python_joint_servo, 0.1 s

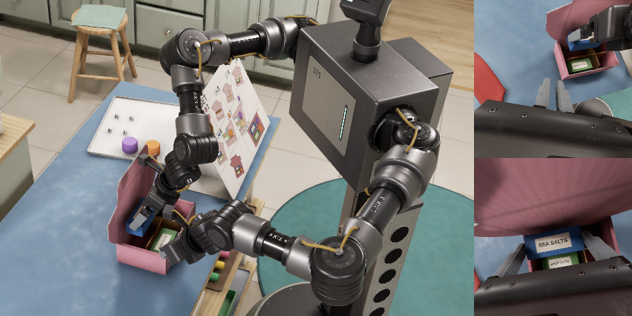R joints 103 -8 -129 89 -71 -7 48, 596 -96 127, 37 -33 -87, -67 -74 0, 106. L joints 82 38 -88 101 -48 -4 -98, 604 103 177, 25 -59 -77, -92 -40 0, 13. Torso joints 792. Base. Camera 1001 1154 1365, -37 -69 -62, -91 42 7
right.servo_j([1.801, -0.145, -2.260, 1.548, -1.244, -0.123, 0.841])
right.gripper.move(0.106)
left.servo_j([1.427, 0.659, -1.541, 1.767, -0.832, -0.067, -1.707])
left.gripper.move(0.013)
torso.move(0.792)
base.move(0.000, 0.000, 0.000)

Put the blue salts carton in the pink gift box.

right.servo_j([1.779, -0.158, -2.272, 1.526, -1.243, -0.133, 0.837])
right.gripper.move(0.101)
